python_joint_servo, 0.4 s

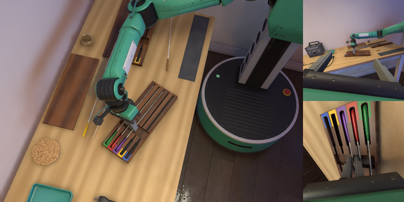R joints 37 65 -28 80 -89 88 23, 592 -537 21, 14 39 -91, -32 -85 -41, 7. L joints 57 13 -18 78 -69 85 -70, 662 43 307, -17 -98 -7, -93 18 -33, 110. Torso joints 585. Camera 1016 -390 1132, -44 -9 -90, -25 97 3
right.servo_j([0.644, 1.137, -0.486, 1.390, -1.554, 1.531, 0.403])
right.gripper.move(0.007)
left.servo_j([0.988, 0.234, -0.320, 1.366, -1.211, 1.491, -1.221])
left.gripper.move(0.110)
torso.move(0.585)

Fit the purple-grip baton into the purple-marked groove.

right.servo_j([0.657, 1.149, -0.481, 1.390, -1.544, 1.550, 0.403])
right.gripper.move(0.008)
